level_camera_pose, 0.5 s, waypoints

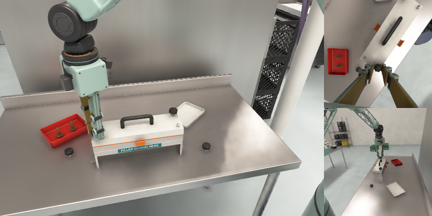R -206 494 586, 0 100 0, 62 0 -79, 30. Base. Camera 1505, 1 57 82, 100 -1 0
R449624397500600500562500421030 B500500500

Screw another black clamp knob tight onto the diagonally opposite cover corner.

R449624397500600500560500420045
